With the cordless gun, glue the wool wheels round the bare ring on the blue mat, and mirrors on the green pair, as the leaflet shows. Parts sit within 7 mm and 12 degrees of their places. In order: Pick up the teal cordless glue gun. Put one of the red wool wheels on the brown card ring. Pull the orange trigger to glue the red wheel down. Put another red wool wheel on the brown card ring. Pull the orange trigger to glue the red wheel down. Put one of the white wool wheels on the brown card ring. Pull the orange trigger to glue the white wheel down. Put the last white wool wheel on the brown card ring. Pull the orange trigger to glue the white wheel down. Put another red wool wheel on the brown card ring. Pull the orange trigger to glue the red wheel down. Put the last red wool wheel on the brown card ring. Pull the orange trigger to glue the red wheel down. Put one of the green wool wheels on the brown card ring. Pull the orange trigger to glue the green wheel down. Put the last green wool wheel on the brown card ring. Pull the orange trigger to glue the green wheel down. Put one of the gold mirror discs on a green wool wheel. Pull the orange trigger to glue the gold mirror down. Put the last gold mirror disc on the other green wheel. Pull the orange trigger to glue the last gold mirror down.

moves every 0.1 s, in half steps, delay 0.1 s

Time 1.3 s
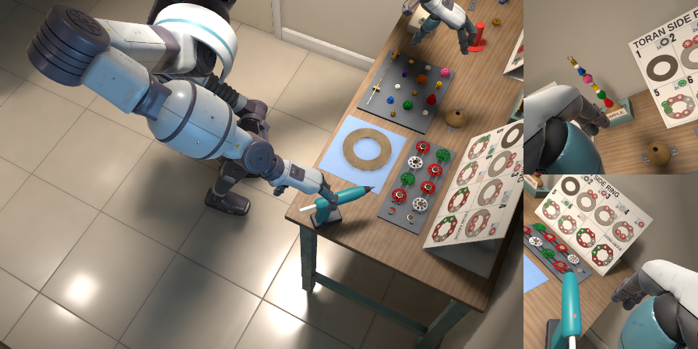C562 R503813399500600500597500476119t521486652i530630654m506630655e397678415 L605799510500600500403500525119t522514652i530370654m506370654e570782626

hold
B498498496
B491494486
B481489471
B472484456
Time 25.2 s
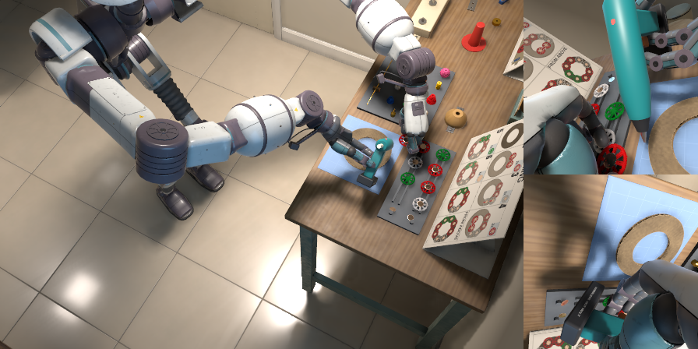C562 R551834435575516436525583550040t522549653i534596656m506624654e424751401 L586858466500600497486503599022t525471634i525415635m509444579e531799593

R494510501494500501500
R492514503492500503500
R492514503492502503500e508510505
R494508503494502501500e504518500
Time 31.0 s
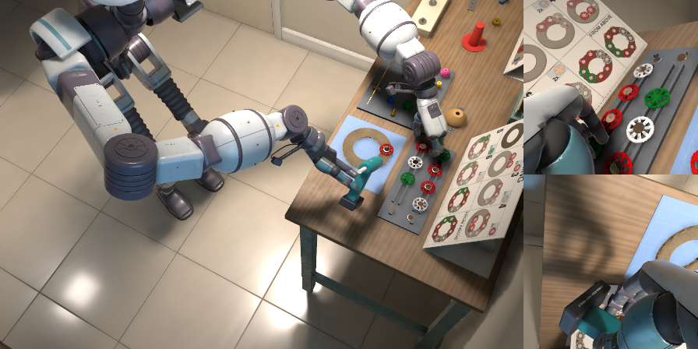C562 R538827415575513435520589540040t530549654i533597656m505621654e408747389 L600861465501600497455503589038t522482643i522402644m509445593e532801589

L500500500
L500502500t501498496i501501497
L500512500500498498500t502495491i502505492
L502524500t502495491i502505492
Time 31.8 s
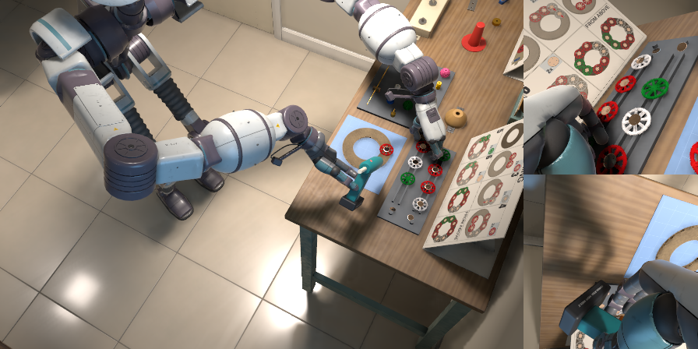C562 R538827415575513435520589540040t530549654i533597656m505621654e408747389 L600867465502600497455504589030t524477636i524407637m509445593e532802589

Lt500500498i500500498m499500500
Lm500500501
Lt500501498i500503500
Lt500497499i501507500
Lt500493499i501510500
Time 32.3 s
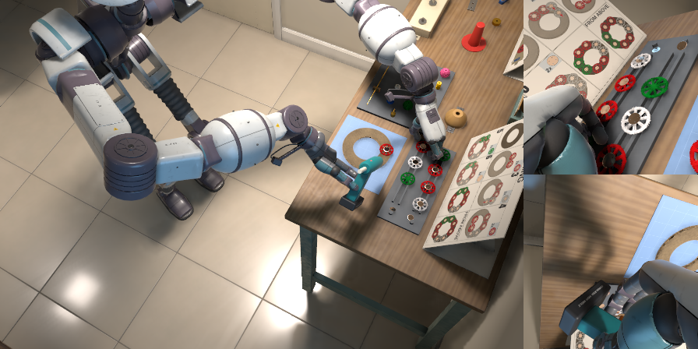C562 R538827415575512435520589540040t530549654i533597656m505621654e408747389 L600867465502600497455504589028t524476634i525410635m509446593e532802588

Lt500490500i501505500
Lt500499500i500500499
Lt501498499i501503498m500500498
L500500500i501505498m500501496
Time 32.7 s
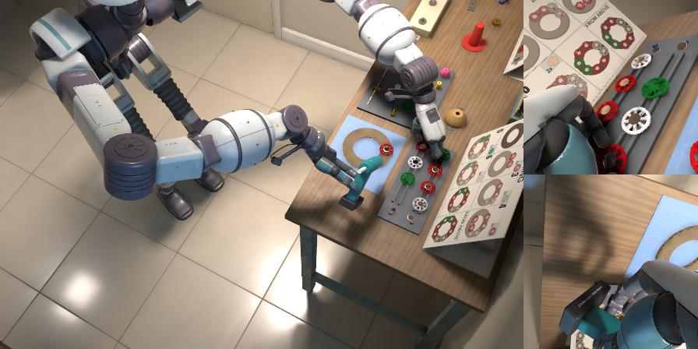C562 R538827415575512435520589540040t530549654i533597656m505621654e408747389 L600867465502600497455504589022t524472634i525415635m509445593e532802589

L498482500t501497499i501506499
L492464499t500495499m500500496
L470454497500502500500i501507498m500500496
R500500504 L446460493500504500500t500494498i501508497m500500496
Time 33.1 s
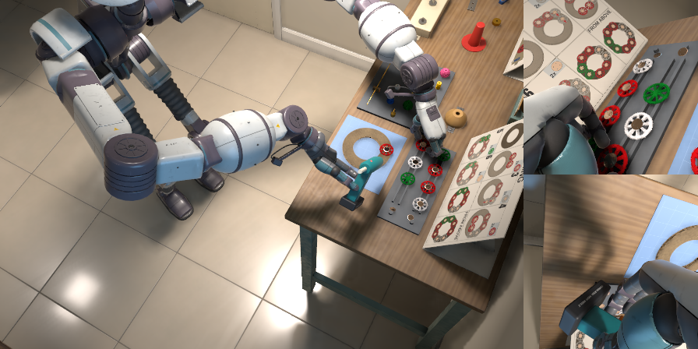C562 R538827415575512435520589540040t530549654i533597656m505621654e408747389 L598862465502600497455504589021t525471634i526415636m509446587e532801590

R508516525 L427474487500506500500m500500496
R520534546 L419490487502506502500
R525542553 L427502489502506502500t500493497i502509496m500500496
R526536543 L445502491500506502500
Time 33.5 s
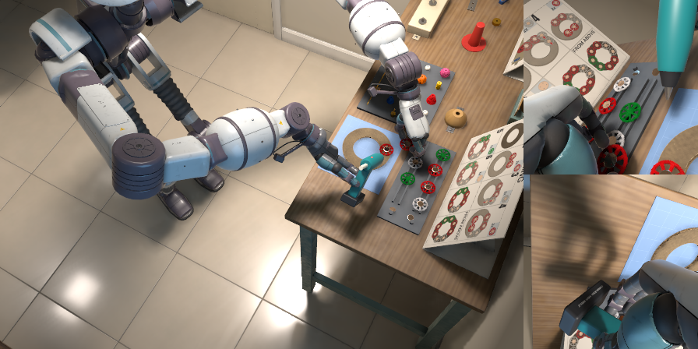C562 R541833422575513435520589540040t530549654i533597656m505621654e414752393 L583858462502600497459503591021t525471634i525415636m509446583e531800594

R514520525 L466500495m500499497e499494506
hold
R498496500502500498500
Lm500499498
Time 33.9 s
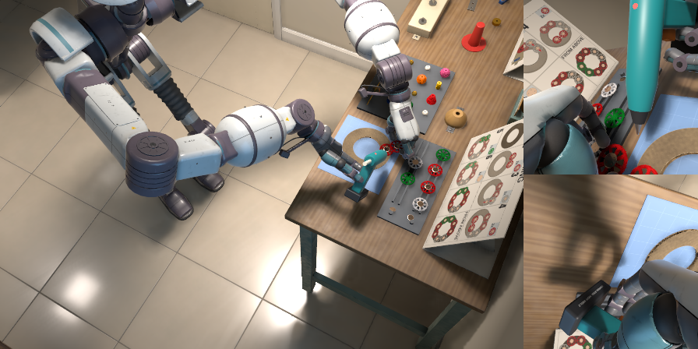C562 R543836426575513435521589541040t530549654i533597656m505621654e417755394 L578858461502600497460503592021t525471634i526415636m509445580e531799595

R500498500500500500500t499524491m501491500
Rt495524490m501487500
Rt495524490
Rt498524490m500492500
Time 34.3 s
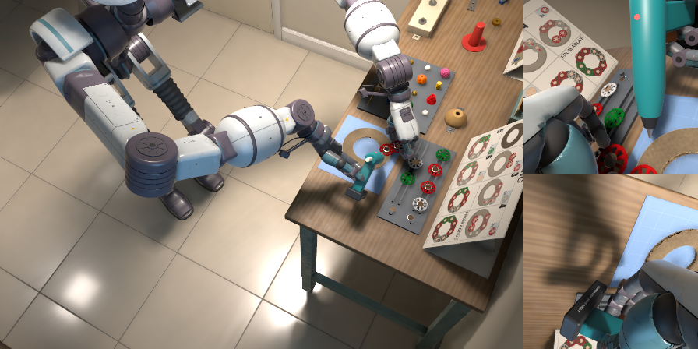C562 R543836426575513435520589541035t523550654i533597656m506613655e417755394 L578858462501600497460503592021t525471634i526415636m509444578e531799595

Rt504523491m500488499
Rt508523491m500487499
Rt512522491m500489499
hold
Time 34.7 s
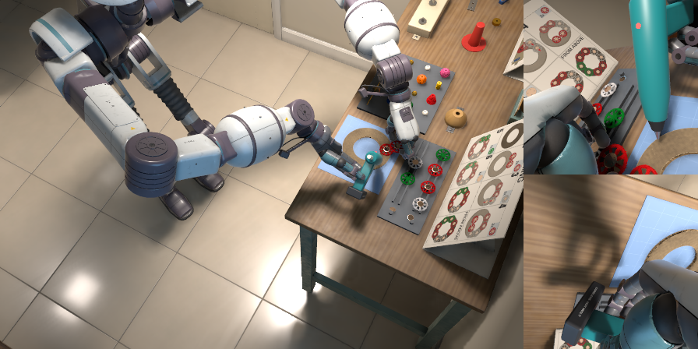C562 R543836426575513435520589541032t523549654i533596656m506607655e417755394 L578858461501600497460503592021t525471634i526415636m509444578e531799595

hold
hold
hold
Rt501524490m500518500
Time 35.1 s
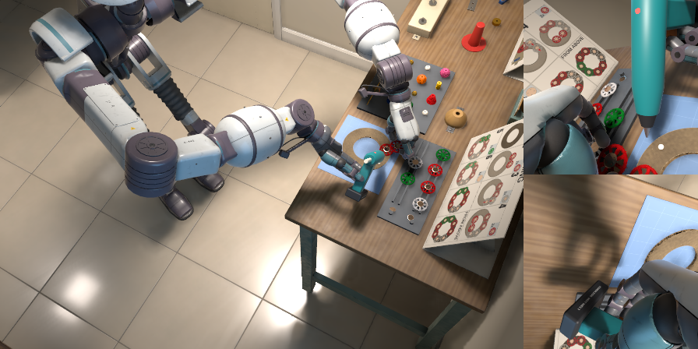C562 R543836426575513435520589541032t527549654i533596656m506606654e417755394 L578858461501600497460503592021t525471634i526415636m509444578e531799595

Rt500524490
Rt499524490m501518499
Rt503523491
Rt508522491m500499500
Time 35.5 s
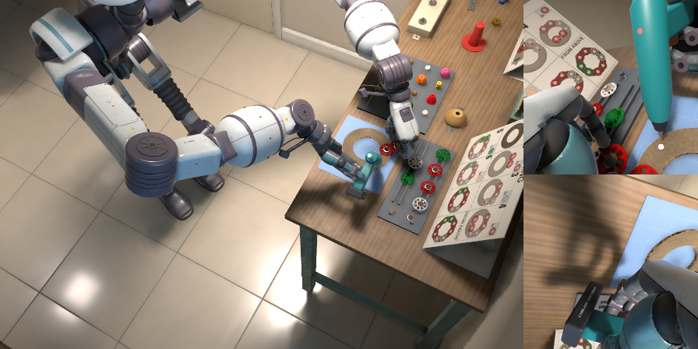C562 R543836426575513435520589541040t519551653i534597656m506627654e417755394 L578858461501600497460503592021t525471634i526415636m509444578e531799595

Rt513521492m499494501
hold
hold
hold
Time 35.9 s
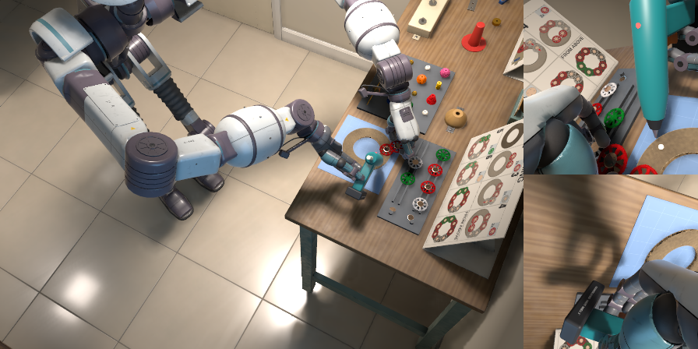C562 R543836426575513435520589541039t524550653i534597656m505621655e417755394 L578858461501600497460503592021t525471634i526415636m509444578e531799595

R482480480 L477506488
R459464460 L452514478
R428462451502500498500e424466455 L436522470
R407476459504500498500e412476452 L438526470
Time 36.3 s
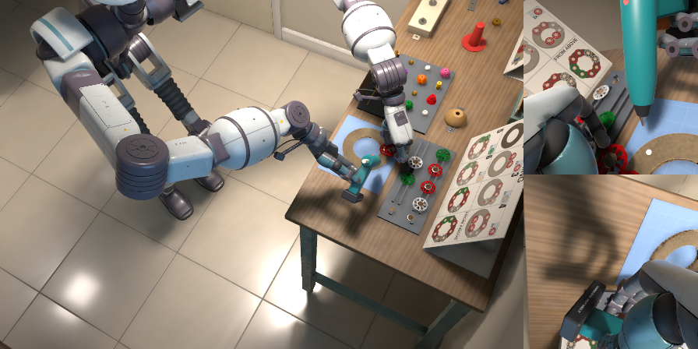C562 R536831419575513435521589541039t525550653i534597656m505621655e408750389 L571861458501600497460503592021t525471634i526415636m509444578e531801594

R409484468504500498500e414482456 L458534480
R424488475502500498500 L485536493
R457492486 L500530500
L500520500
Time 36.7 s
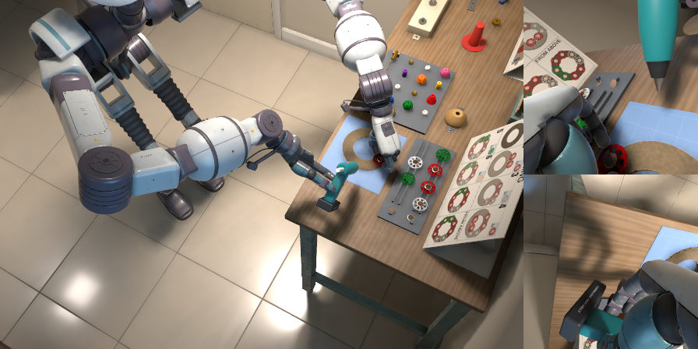C562 R520828414575513435521588543039t525550653i534597656m505621655e394748381 L566868455501600497460503592021t525471634i526415636m509444578e530804592

L500510500
hold
hold
R498500500
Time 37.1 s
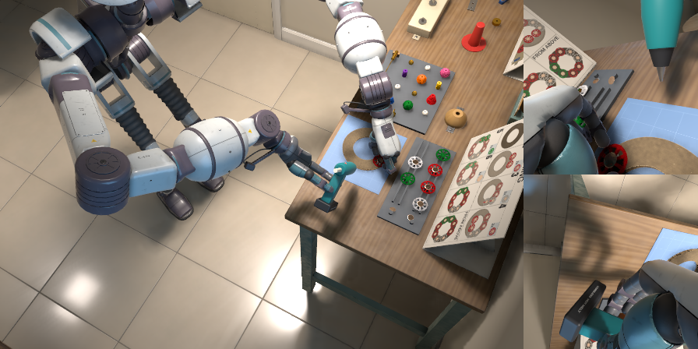C562 R520828414575513435521588543039t525550653i534597656m505621655e394748381 L566869455501600497460503592021t525471634i526415636m509444578e530805592

Lt499495498i500507498
Lt500498499i500502499
L500500500t500501500i500499500
L500498500
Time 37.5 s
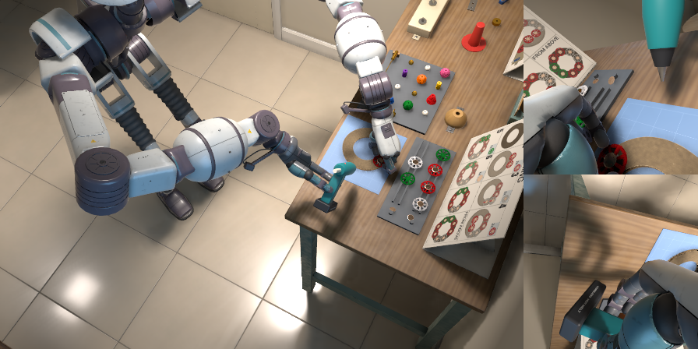C562 R520828414575513435521588543039t525550653i534597656m505621655e394748381 L566869455501600497460503592022t525471634i526415635m509444578e530805592

L500496500t500502500i500499500
Lt500502500i500498500
L500494500t500504500i499495500m500501506
L500488500t498507505i498492503m500502509
L502480500t495509511i498492507m500501510
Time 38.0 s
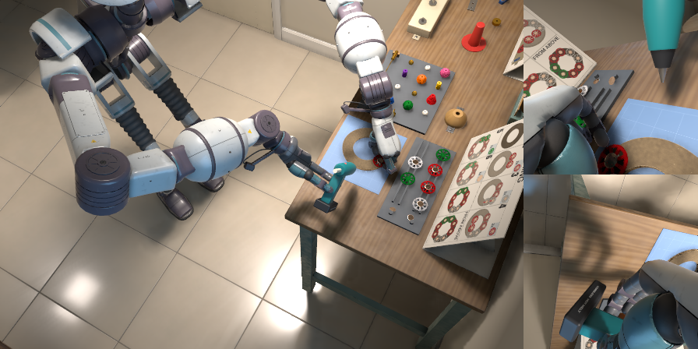C562 R520828414575513435521588543039t525550653i534597656m505621655e394748381 L566868455501600497460503592026t525474634i526412636m509444580e530805592

L510470499t497506508i498494507m500500507
L524462496500498500500i499496505m500500505
R500498500 L553464493m500500504e510484481
L579476487500498500500e511488467
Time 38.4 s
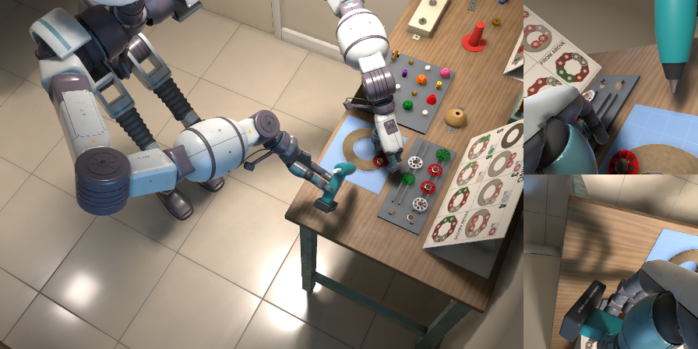C562 R520828414575513435521588542039t525550653i534597656m505621655e394748381 L568862455501600497460503591038t521482643i523403643m509446590e531803592

L598486485500498500500t501500500e510494457
L598492485
L573506491
L543522496500498498500
